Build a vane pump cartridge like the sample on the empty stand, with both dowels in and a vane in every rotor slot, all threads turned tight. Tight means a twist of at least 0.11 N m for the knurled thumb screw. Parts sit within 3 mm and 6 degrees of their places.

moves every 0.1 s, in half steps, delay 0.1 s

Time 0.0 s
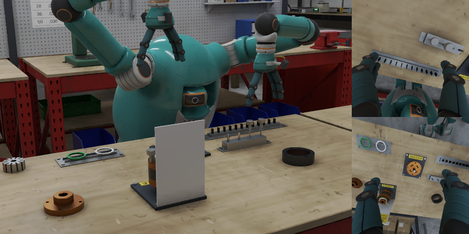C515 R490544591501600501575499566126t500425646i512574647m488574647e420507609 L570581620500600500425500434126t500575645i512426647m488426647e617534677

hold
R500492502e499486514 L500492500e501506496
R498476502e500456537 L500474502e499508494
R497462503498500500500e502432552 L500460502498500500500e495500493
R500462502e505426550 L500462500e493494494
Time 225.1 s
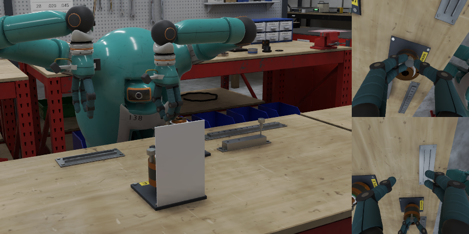C515 R440572554500600500455500589061t500460646i512538647m488538647e371526577 L493584580500600500452500588011t500515645i512487646m488487646e553530624

L502500500500614500500
L502500500500614500500t500492497i500505499m500506498
L502500500500614500500t500497499i500502499m500502499e500506498
L502500500502608500500t500501500i500499500m500499500
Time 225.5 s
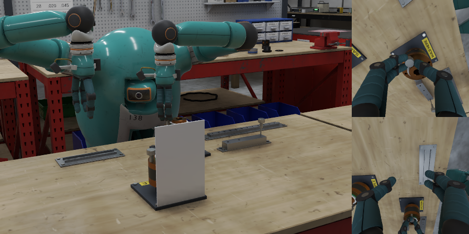C515 R441572554500600500455500589061t500460646i512538647m488538647e371526577 L493584580500600500533500594012t500515645i512487646m488486646e554533623

L502500500502568500500t500502500i500498500m500498500
L500500500500524500500t500503500i500497500m500497500
Lt500503500
Lt500501500
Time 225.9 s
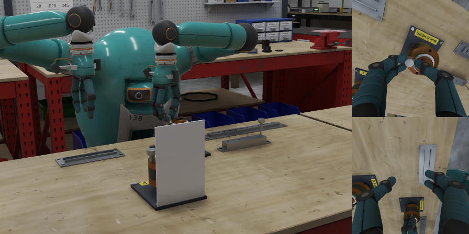C515 R441572554500600500455500589061t500460646i512538647m488538647e371526577 L493583580500600500568500573017t500518645i512484646m488483647e554534623

L500500500500492500500t500501500i500498500m500498500
L500500500500452500500i500498500m500498500
L500498500500410500500t500501500
L500498500500390500500
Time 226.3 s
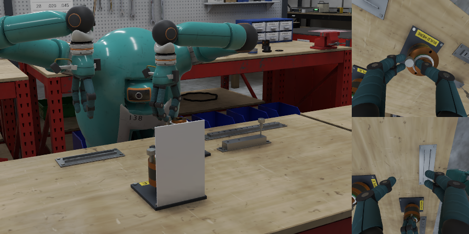C515 R441572554500600500455500589061t500460646i512538647m488538647e371526577 L493583580500600500549500587021t500520645i512482646m488481647e554533623

L498500500500388500500i500499500
L498500500500386500500e498482504
L498500500500386500500
L500500500500386500500
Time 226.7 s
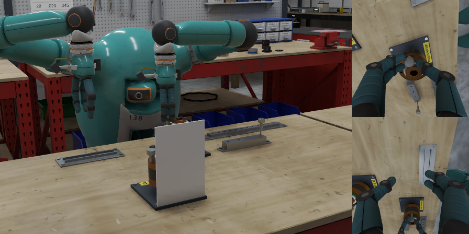C515 R441572554500600500455500589061t500460646i512538647m488538647e371526577 L493583580500600500468500595022t500520645i512481646m488481647e553530624

L498500498500384500500
L500498498500384500500e498478506
L500500498500386500500
L500500500500386500500
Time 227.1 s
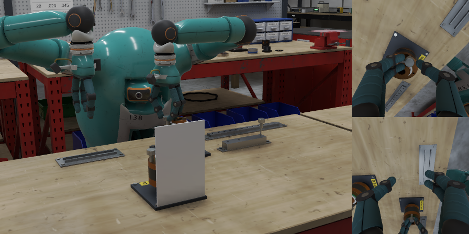C515 R441572554500600500455500589061t500460646i512538647m488538647e371526577 L493583580500600500408500539022t500520645i512481646m488481647e553526625

L498500498500386500500
L500500498500386498500
L500500498500386498500e492476506
L500500500500386500500
